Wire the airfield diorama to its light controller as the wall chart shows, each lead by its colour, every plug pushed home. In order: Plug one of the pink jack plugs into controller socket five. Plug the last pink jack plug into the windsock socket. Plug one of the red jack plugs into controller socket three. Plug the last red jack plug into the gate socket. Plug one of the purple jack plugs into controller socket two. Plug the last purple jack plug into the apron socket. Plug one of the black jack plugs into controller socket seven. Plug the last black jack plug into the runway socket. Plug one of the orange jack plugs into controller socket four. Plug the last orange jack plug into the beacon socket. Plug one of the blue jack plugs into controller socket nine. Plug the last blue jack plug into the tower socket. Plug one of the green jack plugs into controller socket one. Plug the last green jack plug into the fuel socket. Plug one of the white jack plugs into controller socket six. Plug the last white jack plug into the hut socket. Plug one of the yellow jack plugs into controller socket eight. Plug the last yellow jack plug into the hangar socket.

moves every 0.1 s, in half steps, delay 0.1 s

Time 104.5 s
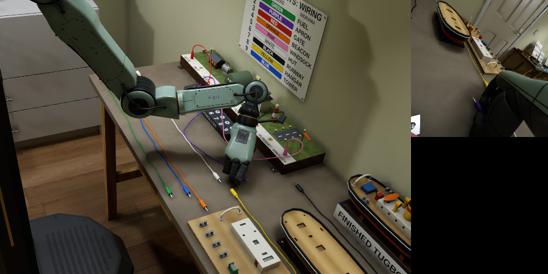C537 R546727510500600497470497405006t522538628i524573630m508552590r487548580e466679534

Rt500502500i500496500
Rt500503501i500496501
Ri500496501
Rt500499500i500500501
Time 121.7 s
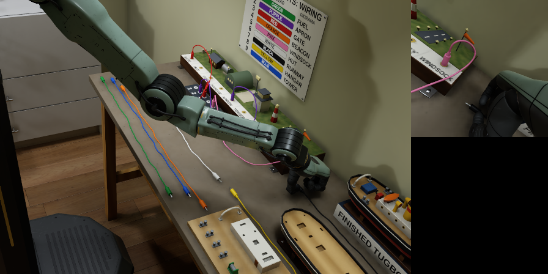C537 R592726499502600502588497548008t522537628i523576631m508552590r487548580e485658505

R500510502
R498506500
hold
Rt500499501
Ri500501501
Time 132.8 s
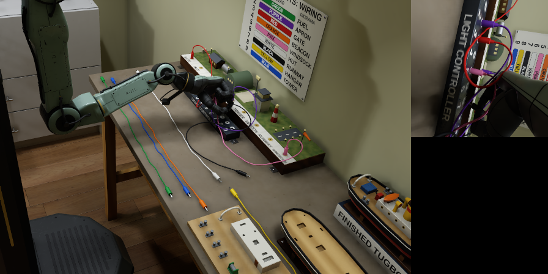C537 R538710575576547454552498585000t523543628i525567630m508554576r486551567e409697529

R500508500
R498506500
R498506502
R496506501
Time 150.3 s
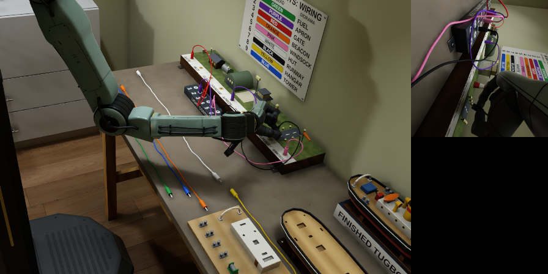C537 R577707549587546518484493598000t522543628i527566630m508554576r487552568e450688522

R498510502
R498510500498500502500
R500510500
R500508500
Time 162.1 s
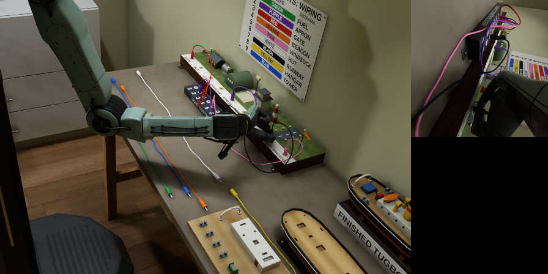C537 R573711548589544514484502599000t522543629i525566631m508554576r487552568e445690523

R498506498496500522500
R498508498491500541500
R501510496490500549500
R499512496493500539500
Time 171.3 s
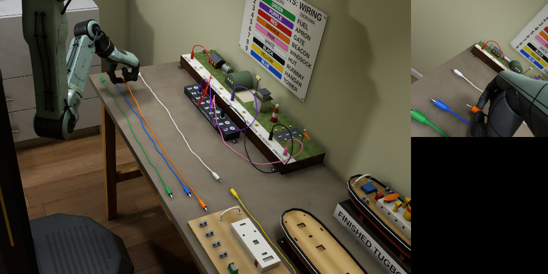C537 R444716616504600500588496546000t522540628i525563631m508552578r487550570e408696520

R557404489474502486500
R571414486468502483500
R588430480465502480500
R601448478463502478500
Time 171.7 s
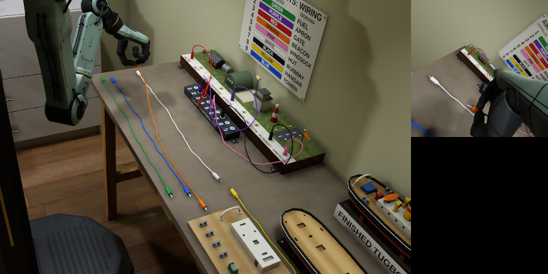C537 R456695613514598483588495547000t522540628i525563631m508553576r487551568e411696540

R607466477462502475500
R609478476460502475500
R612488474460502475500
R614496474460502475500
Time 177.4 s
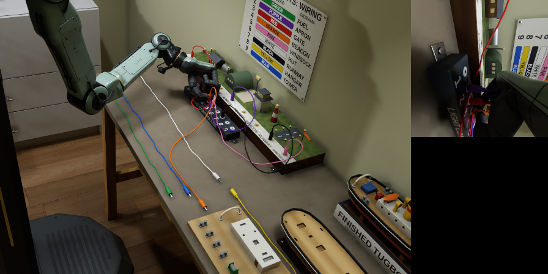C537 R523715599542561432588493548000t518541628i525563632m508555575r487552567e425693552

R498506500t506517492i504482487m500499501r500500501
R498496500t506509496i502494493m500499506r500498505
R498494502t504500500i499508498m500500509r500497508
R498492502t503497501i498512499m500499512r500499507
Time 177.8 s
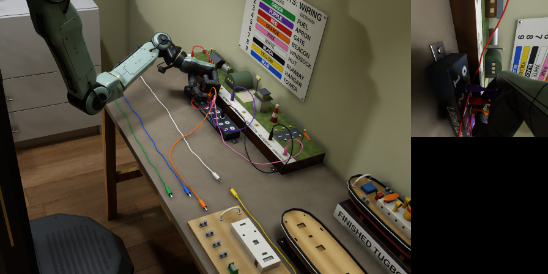C537 R523715599541561432588494548000t520541628i525565631m508553581r487550572e424693551

R500490498498500502500t502496501i498512500m499499511r500499507
R501488494497500504500t501496501m500499505r500499505
R501488494497500506500t500498500i500502500
R501488494497500506500
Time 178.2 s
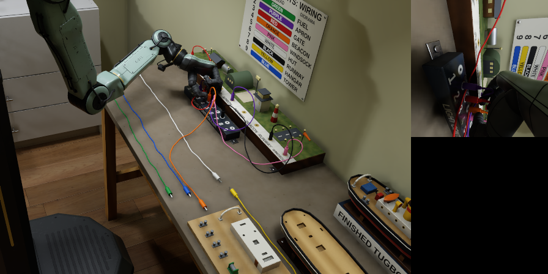C537 R522712598541560431587496548009t522537629i524577631m508553590r487548579e425693552

R501492496i500499500
hold
Rt500501500
Rt500501500
Ri500498500
R500502498500502500500t500504500i501495500
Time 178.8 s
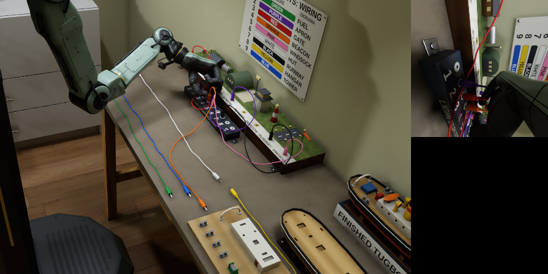C537 R523711598539561431588498548008t522537629i524576631m508552589r487548580e425693552

Ri501495500
R500502500498502500500i501495500
Rt500502500i500495500
R500500500500500500500t500502500i500495500
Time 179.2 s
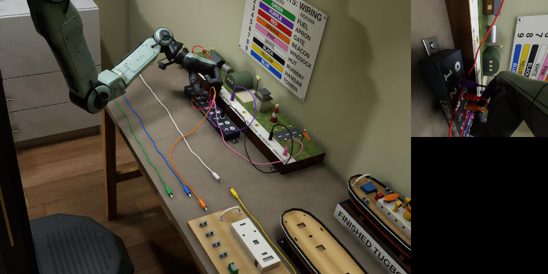C537 R523712597538560430588498547002t522541629i525570631m508552589r487548580e426692553

Rt500503500i500495500
Rt500499499i500499499
Rt500506497i501494496m500500498r500500498
R500504500t501510495i502490494m500499496r500500496
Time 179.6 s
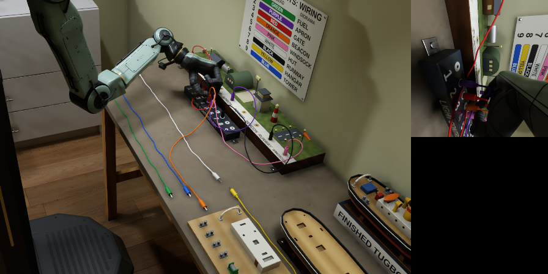C537 R523711597539560430588498547000t522542628i525567631m508553589r487548579e426692553

R500508500t501511495i502489494
R498512500t502511495i502489494m500500496r500500496
R496514499t503512494i503488493m500500496r500500497
R494516497t503514494i503486493m500500496r500500497
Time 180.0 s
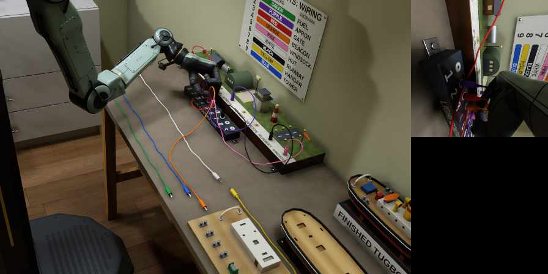C537 R522712597539560430588498547000t521544627i525566630m508552585r487548575e426692553

R495520495t504516492i502484491m500500496r500501497
R495520493t504516492i497482489m500500496r500501497
R499516492i503482489m500500496r500501497
R503516494r500501497
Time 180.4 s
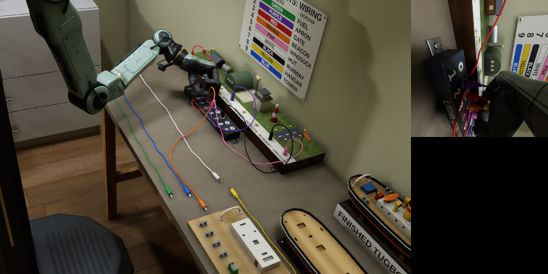C537 R522713597539560431588497547000t518545626i525567631m508552579r487549571e425693552

R503518496m500501498
R500518498
R498512502m500502499r500502499
hold
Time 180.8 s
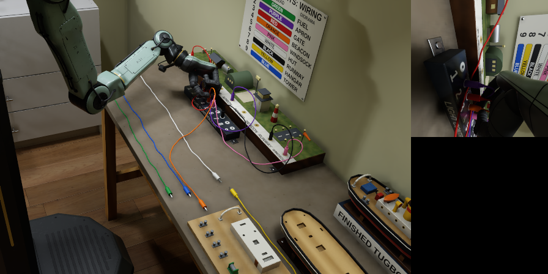C537 R523714597539560430588498547000t517545626i525566630m508553577r487550568e425693552

R496510497
hold
hold
R497506495t507515493i503483490
R496502497t506510496i502489493m500499502r500499502
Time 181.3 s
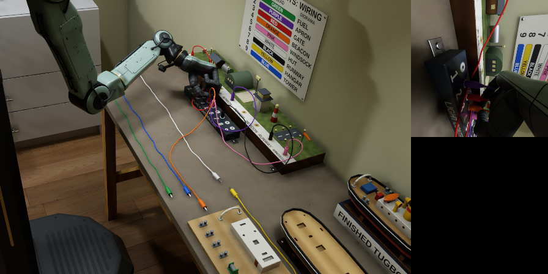C537 R522714597539561430588498547000t517545626i525566630m508554576r487552568e425693552

R496496501t505499500i500501498m500500507r500499506
R493490505t503492502i498510500m500497510r500497511
R489478514502500500500t504491502i499511500m499499510r500497508
R486466522506500503500t502491502i499510501r500499506
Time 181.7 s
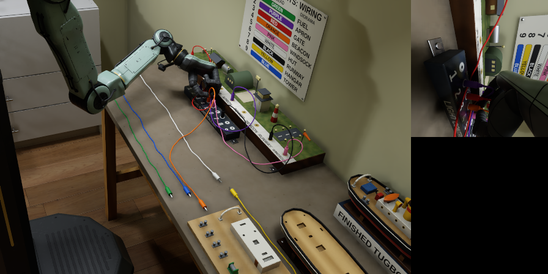C537 R522712598538560430588498547002t521541628i524572630m508552585r487549576e425692553

R485450518515506507500t501496501i500503500r500500502
R488442502524516512500t500499500m500501502
R493454470532534513500
R498472441536550512500
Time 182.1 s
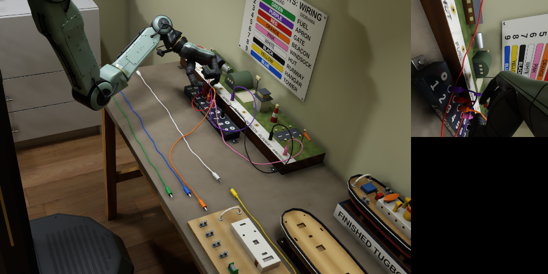C537 R518703601532570436591498542011t523535629i524578630m508552589r487549579e428691556

R499488419535560508500
R501498407532562503500
R502502403531562499500
R500504401531562497500
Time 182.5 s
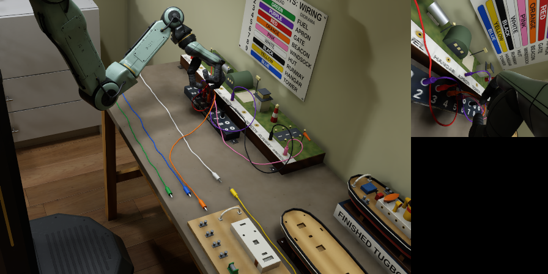C537 R517700585503587451600497501011t522535629i524578630m508553590r487549579e433690554

R501504397528560492500
R501502397527560486500
R499502396525558482500
R499504396524556480500
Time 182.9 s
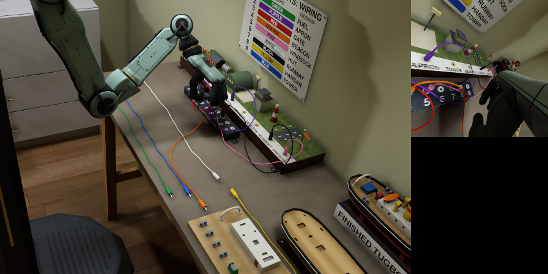C537 R516701564491596475589497455011t522535629i524578630m508553590r487549579e433692546

R499506396520558477500
R499506396518560477500
R497508396516560478500
R497512396512562480500
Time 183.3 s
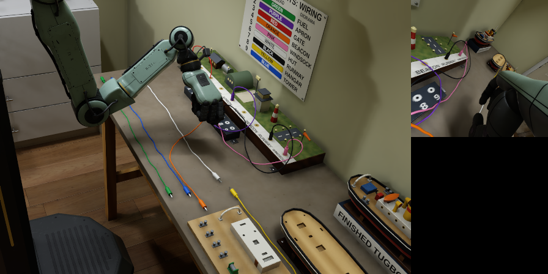C537 R516702542501600495561495421011t522535629i524578630m508553590r487549579e428694538

R497514398508564479500
R495516398506564479500
R495520398502564478500
R494524400499564480500
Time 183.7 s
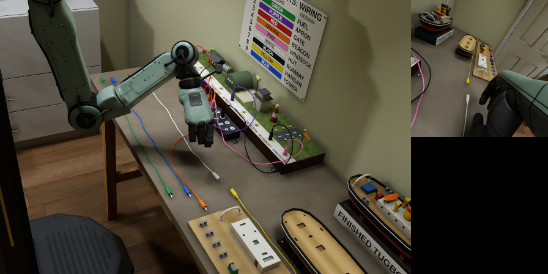C537 R516706517518598500511498401011t522535629i524578630m508553590r487549579e426695532

R494528400497566479500
R496532402495564481500
R496536414492556485500
R494538426492548487500
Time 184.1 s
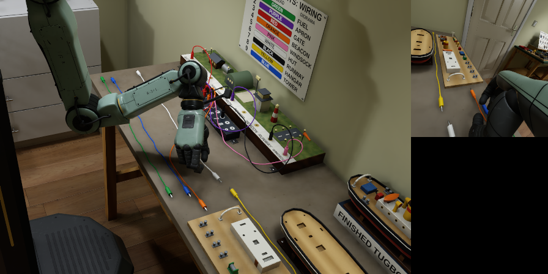C537 R516711498529595489468499405011t522535629i524578630m508553590r487549579e427695530

R496534440493538491500
R497528455495530495500
R499522469496522497500
R499516482498514498500
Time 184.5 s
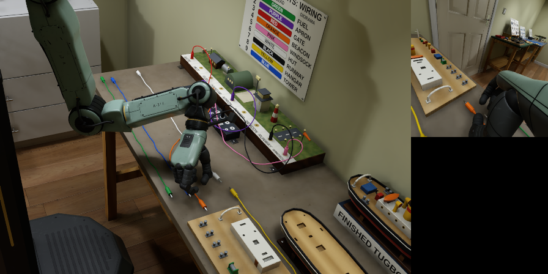C537 R515718483530592476441498419011t522535629i524578630m508553590r487549579e431694528

hold
hold
hold
hold
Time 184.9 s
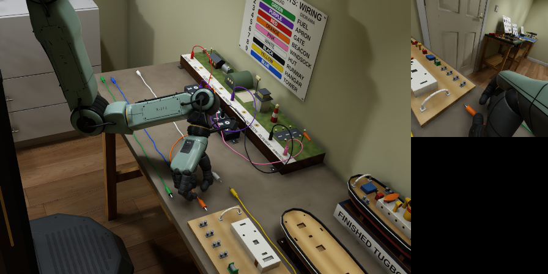C537 R515720481530592474436499423011t522535629i524578630m508553590r487549579e432694528

R502502498
Re500492500
R500500500e496484501
Re494480501
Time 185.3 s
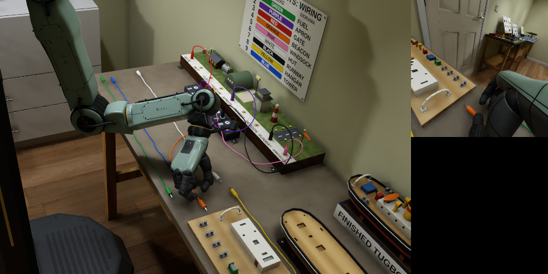C537 R515721481530592474436499423011t522535629i524578630m508553590r487549579e432693528

Re494478501
Re494476501
Re494472501
Re494468501
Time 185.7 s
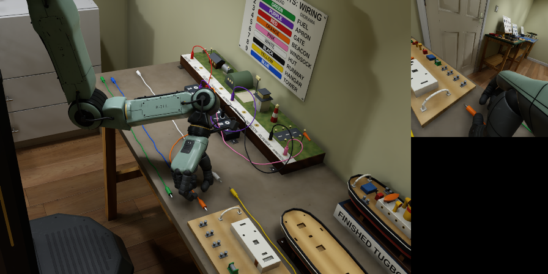C537 R515721481530592474437498423011t522535629i524578630m508553590r487549579e431688528

Re494464501
Re494462501
R500502500e496460501
Re496460499
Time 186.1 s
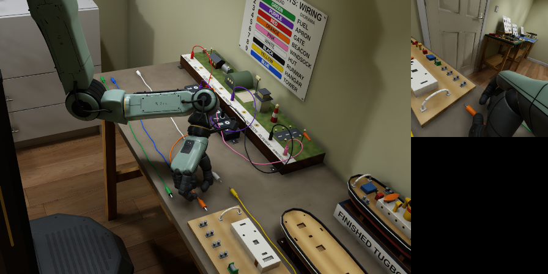C537 R515721481530592474436498423011t522535629i524578630m508553590r487549579e429681528

R500500500500500500500e498460500
Re498460500
Re498460500
Re500460500
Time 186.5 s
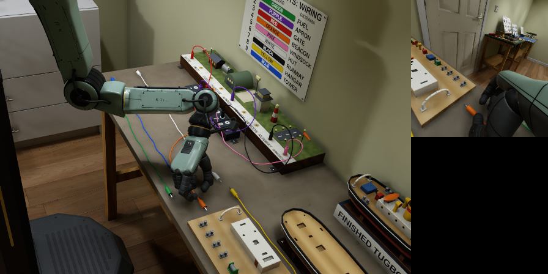C537 R515721481529592474436498423011t522535629i524578630m508553590r487549579e429669528

Re500460500
Re502460500
Re502460500
Re504460501
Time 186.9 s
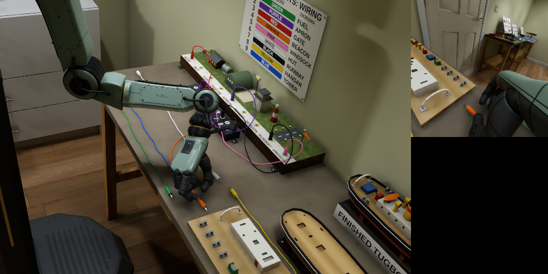C537 R515721481529592474436498423011t522535629i524578630m508553590r487549579e429663528

Re504460501
R498498500e504464501
Re504472501
Re504478501
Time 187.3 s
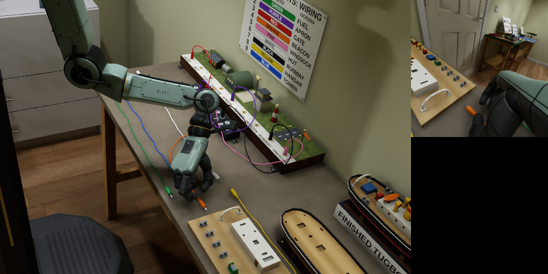C537 R515721481529592474436498423011t522535629i524578630m508553590r487549579e431652528

R500498502e504482501
Re502486500
R500498500
hold
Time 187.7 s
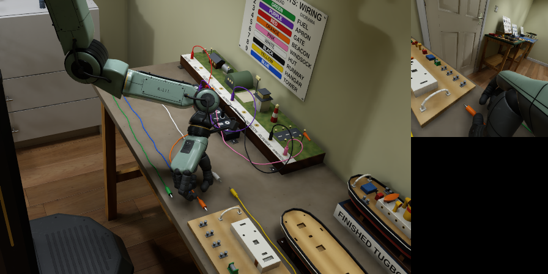C537 R515721481529592474436498423011t522535629i524578630m508553590r487549579e431650528

hold
hold
R502500498505508507500t500501500
R505500495512518514500i500499500m500500499
R509500493517526519500t500504499i500497499m500500497r500500498
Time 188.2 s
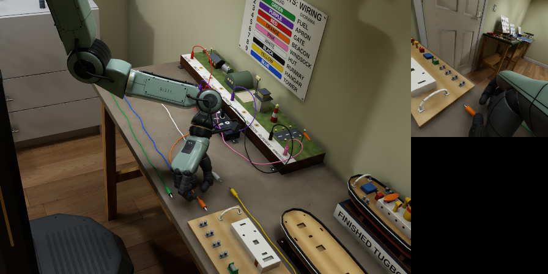C537 R515721481525594475433498426011t522536629i524578630m508553590r487549579e433649527

R510504491522530524500t500500499i500499500m500499500r500500501
R510506491525530522500t500502499i500498499m500499500r500500499
R510508491523530520500t500499501i500500501m500500502r500500501
R507514493519524517500t500499501
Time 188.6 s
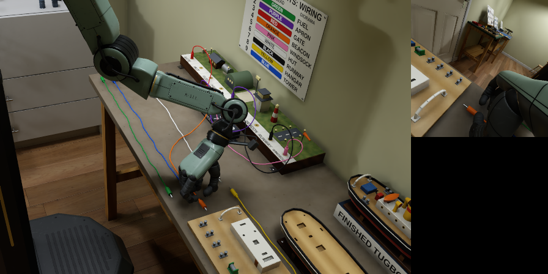C537 R516723479503599489417497444007t522538628i524576630m508552589r487549579e457639521

R505520495516518511500
R500522498511512506500
R500514500
R500506500
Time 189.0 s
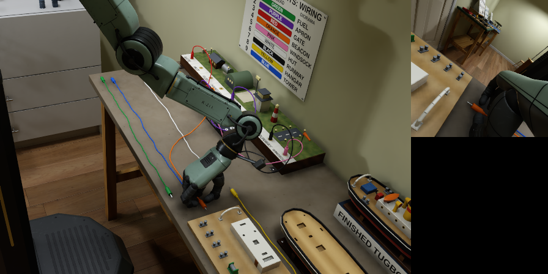C537 R516727479497600497412496452009t522536629i524576631m508553590r487549579e468632516

hold
hold
R500504500t500502500i500498500
Rt500505500i500495500
hold
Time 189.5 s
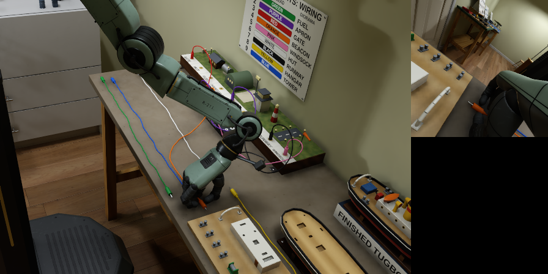C537 R516727479497600498412496452009t522537628i524576631m508553590r487549579e469631516

Ri501495500
R500502500i501495500
hold
Rt500502500i499500500
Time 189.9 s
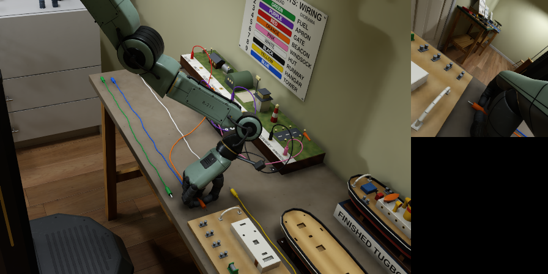C537 R516727479497600498412496452001t522541628i525570630m508553590r487549579e469631516

Rt500502499i500497499m500500499
Rt501509495i501491495m500500496r500500497
Rt502515492i503485491
R500500500t502515492i503485491m500500496r500500496
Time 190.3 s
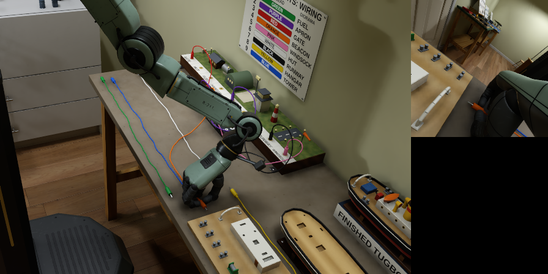C537 R516727479497600498412496452000t522542628i525568630m508553588r487549579e469631516

R500494500t502516493i503485492m500500496r500500497
R500488500i502484491m500500496r500500497
R500478500m500500496r500500497
R500468502500496500500m500500496r500500497
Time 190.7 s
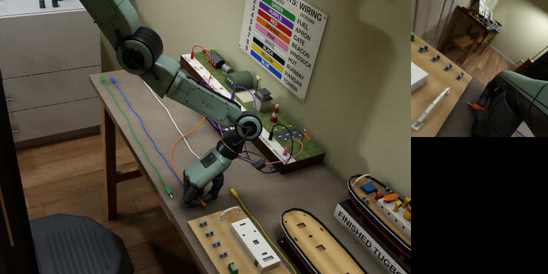C537 R516726479497600498412496452000t522544627i525567630m508553583r487549574e467632516

R503450507502488502500t503515492m500500496r500501497
R506434511503478505500
R513424520507460505500m500501497r500501497
R517422529509446510500
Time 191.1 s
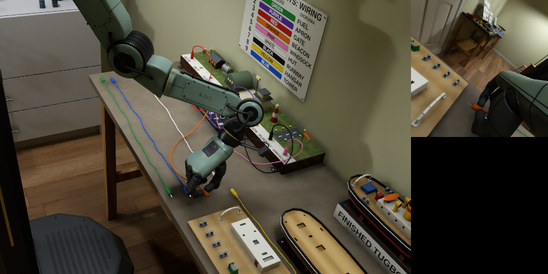C537 R517715480496600499417496444000t522544627i526567630m508553578r487550571e461637519

R520428536508436513500
R524438540508428515500r499502498
R527448545507424517500
R529456547505424519500
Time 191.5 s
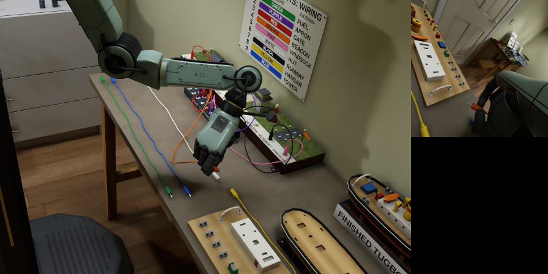C537 R521699488487599502453496412000t522544627i526567630m508554576r487550568e454641525

R528464549501424520500
R528472551499422520500
R530478554497422520500
R530482554493424517500
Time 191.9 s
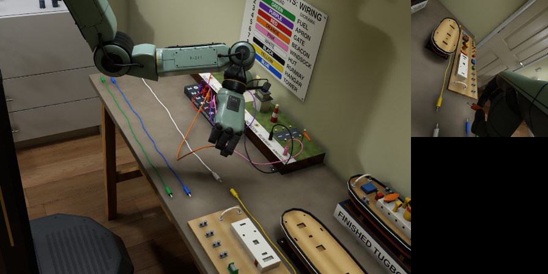C537 R528690500472595489519494402000t522544627i526567630m508554576r486552567e447644532

R532484554491424515500
R531488556489424514500
R531492556488424512500
R529496558486422510500
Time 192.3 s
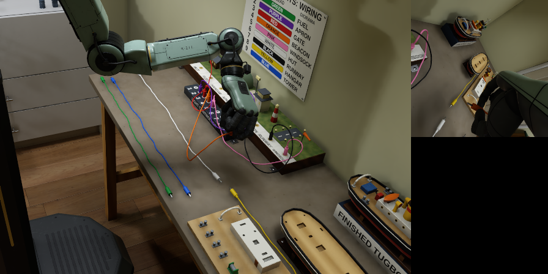C537 R534687509472591468565493425000t522544627i526567630m508554576r486552567e442646534

R531496558485422508500
R531498558483424505500
R529498558484424501500
R529500558484424499500
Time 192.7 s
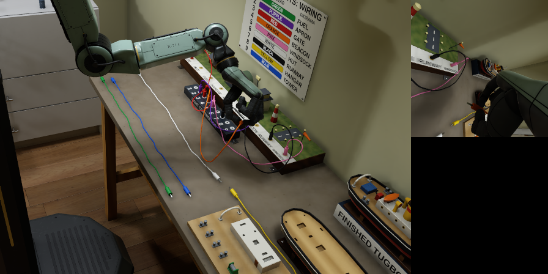C537 R543685523496582443598493483000t522544627i526567630m508554576r486552567e431649535

R529502556484424497500
R527502555485426493500
R522502548489436492500t504515493m500500499
R522504540491446492500
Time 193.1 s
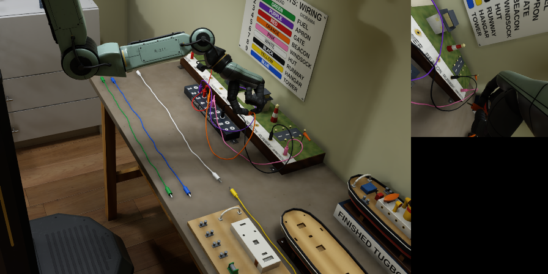C537 R550685534527575439594493533000t522544627i526567630m508554576r486552567e424651533

R520504536493450493500
R517504533495454493500
R515504529497460493500
R514506527497462493500
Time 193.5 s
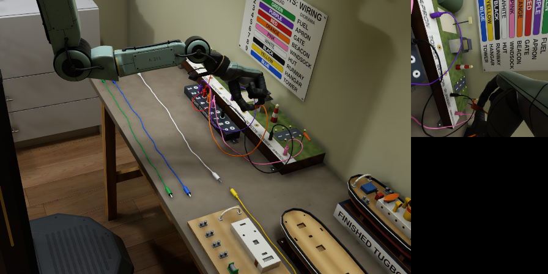C537 R556685544555568451571493570000t523544627i526567630m508554575r486552567e421651531

R514504527497464491500
R514506527497464491500
R514506525499464494500
R514506525499466494500
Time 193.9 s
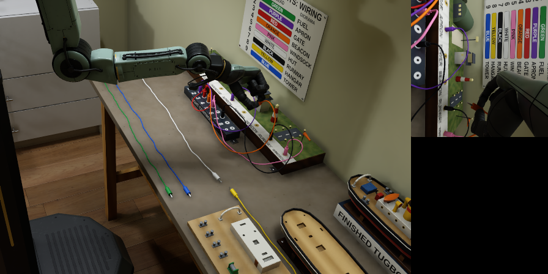C537 R559686550569563464552492585000t523544627i526567630m508554575r486552567e421651531

R514506525499466494500
R514508525499464492500
R514512525499464492500
R516514527501464492500
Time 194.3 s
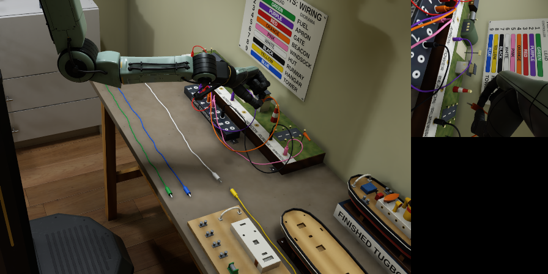C537 R562687556579558483527492596000t523544627i526567630m508554575r486552567e426651530

R516514527501462492500
R516524525499464492500
R514544525501466492500
R512556522501470494500
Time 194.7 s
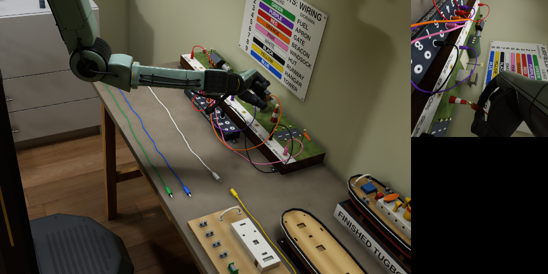C537 R566691563585553505499491600000t523544627i526567630m508554575r486552567e435648529

R508558513501482496500
R501554504
R498542500500498500500t504515493i502483489
R498524500
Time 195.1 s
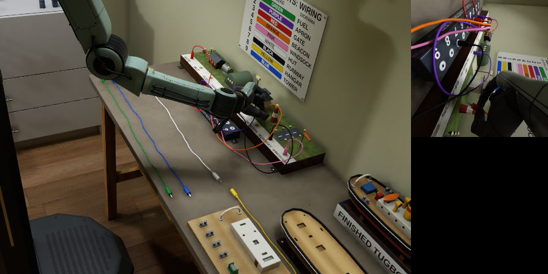C537 R568703567585550518485491598000t523544627i526567630m508554575r486552567e445645528

R498512500
R500504500
R502500500500500502500
R500500500
